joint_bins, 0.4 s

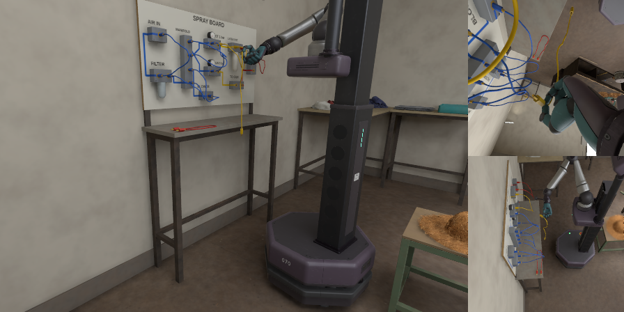R joints 65 63 71 123 17 38 82, 405 182 1142, 10 96 26, -18 27 -94, 0, tips 17 36 107, 19 51 108, 7 45 63, -11 43 56, -22 42 51. Torso joints 795. Base. Camera -649 1198 996, 71 -66 -25, -68 -74 2

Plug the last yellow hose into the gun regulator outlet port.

129 169 107 128 144 118 125 0 128 127 129 128 128 128 128 128 129 128 128 128 128 128 128 128 128 128 128
